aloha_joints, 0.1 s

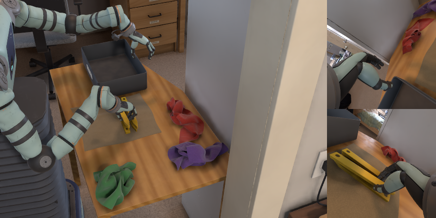R joints 23 20 -23 112 48 -93 62, 472 -95 838, -4 24 -97, 99 15 0, 17, tips 12 24 105, 17 53 106, 3 54 105. L joints 56 33 -31 97 70 -106 69, 579 121 973, 0 0 -100, -98 21 0, 50, tips 12 -8 104, 18 -71 105, 3 -71 105. Torso joints 254. Base. Camera 367 -1332 1877, 16 76 -63, 98 -20 0
[0.985, 0.580, -0.534, 1.696, 1.213, -1.852, 1.201, 0.62, 0.012, -0.008, 0.104, 0.018, -0.071, 0.105, 0.003, -0.071, 0.105, 0.405, 0.349, -0.404, 1.956, 0.836, -1.627, 1.077, 0.21, 0.012, 0.024, 0.105, 0.017, 0.053, 0.106, 0.003, 0.054, 0.105, 0.254, 0.000, 0.000, 0.000]

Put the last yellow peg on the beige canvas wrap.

[0.985, 0.580, -0.533, 1.697, 1.214, -1.853, 1.202, 0.62, 0.012, -0.009, 0.104, 0.018, -0.071, 0.105, 0.003, -0.071, 0.105, 0.405, 0.349, -0.403, 1.957, 0.837, -1.628, 1.077, 0.23, 0.012, 0.023, 0.105, 0.017, 0.055, 0.106, 0.003, 0.056, 0.105, 0.254, 0.000, 0.000, 0.000]
